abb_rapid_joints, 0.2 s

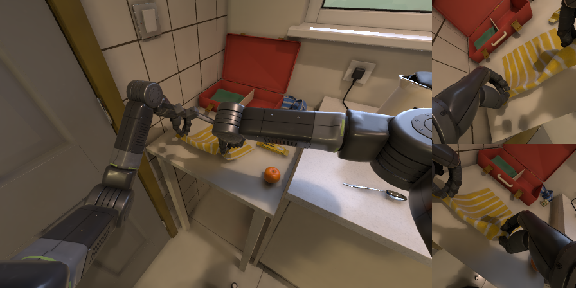R joints 101 4 -99 85 61 -75 100, 535 98 908, -3 17 -99, 99 -16 -5, 0, tips 16 43 121, 23 56 124, 6 54 124, -10 43 56, -22 42 51. L joints 52 21 -7 88 33 -99 -8, 594 270 908, -5 2 -100, -94 33 6, 0, tips 17 -43 122, 24 -57 125, 6 -56 124, -10 -43 56, -22 -42 51. Torso joints 240. Base. Head 13 38. Camera 122 21 1334, 71 18 -68, 23 -97 -2
T_ROB_R: MoveAbsJ [100.8,3.9,-99.2,85.1,61.3,-75.4,99.8], vmax, fine, tool0;
T_ROB_R: g_MoveTo 0.0;
T_ROB_R: Set_thumb [16.0,43.1,121.5];
T_ROB_R: Set_index [22.9,56.2,124.4];
T_ROB_R: Set_middle [6.0,54.1,123.6];
T_ROB_R: Set_ring [-10.0,43.3,55.7];
T_ROB_R: Set_little [-21.9,42.0,51.0];
T_ROB_L: MoveAbsJ [51.9,21.1,-7.5,88.0,32.8,-98.5,-8.1], vmax, fine, tool0;
T_ROB_L: g_MoveTo 0.0;
T_ROB_L: Set_thumb [16.5,-43.4,122.1];
T_ROB_L: Set_index [23.5,-56.5,124.7];
T_ROB_L: Set_middle [5.7,-56.3,124.0];
T_ROB_L: Set_ring [-9.8,-42.6,55.9];
T_ROB_L: Set_little [-22.0,-41.6,51.0];
Set_torso [240.3];
Set_base [0.0,0.0,0.0];
Set_head [13.1,38.0];

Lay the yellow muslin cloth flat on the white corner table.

T_ROB_R: MoveAbsJ [100.0,3.6,-99.0,86.0,61.9,-76.2,100.7], vmax, fine, tool0;
T_ROB_R: Set_thumb [16.2,51.3,118.3];
T_ROB_R: Set_index [22.0,50.5,122.2];
T_ROB_R: Set_middle [5.7,49.7,121.5];
T_ROB_R: Set_ring [-10.2,43.6,55.5];
T_ROB_R: Set_little [-21.5,42.0,51.1];
T_ROB_L: MoveAbsJ [50.1,21.8,-7.1,90.0,33.4,-99.8,-7.7], vmax, fine, tool0;
T_ROB_L: Set_thumb [16.6,-53.3,118.1];
T_ROB_L: Set_index [22.8,-51.4,123.2];
T_ROB_L: Set_middle [5.5,-51.0,121.4];
T_ROB_L: Set_ring [-9.9,-42.7,55.6];
T_ROB_L: Set_little [-21.7,-41.6,51.0];
Set_head [13.0,38.2];
